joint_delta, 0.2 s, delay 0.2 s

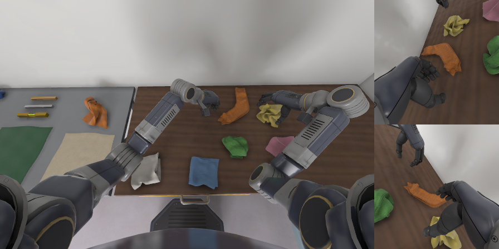R joints 23 30 18 98 35 -108 -56, 476 -334 971, 11 7 -99, 83 54 13, 85, tips 15 -3 124, 21 97 125, 4 97 125, -13 97 122, -28 96 106. L joints -7 40 -33 70 34 -64 -18, 541 -106 898, 5 -7 -100, -56 83 -9, 40, tips 15 -19 124, 21 -75 125, 4 -74 125, -13 -75 122, -28 -77 109. Torso joints 622. Base. Head 0 57. Camera 104 -2 1470, 54 0 -84, 0 -100 0

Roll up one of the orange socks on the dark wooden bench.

R527521504474524463456500t500500500i500500500m500500500r500501500l500502500 L442538500415502546514501t500500500i500500500m500500500l500500500
